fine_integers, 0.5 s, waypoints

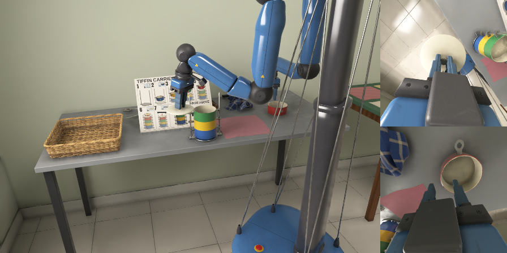R 321 -376 94, 0 0 -100, -76 -65 0, 45. L 390 350 267, 20 0 -98, 2 -100 0, 17. Base. Camera -415 1242 715, 59 -69 -42, -77 -63 -4
32085,-37633,9421,-28501,13209,50,4541,38952,34974,26724,-31231,-350,-3163,1660,0,0,0

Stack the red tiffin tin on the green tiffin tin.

32565,-37418,3456,-28445,13333,58,4541,38941,34942,26759,-31233,-344,-3166,5,-4,5,-1
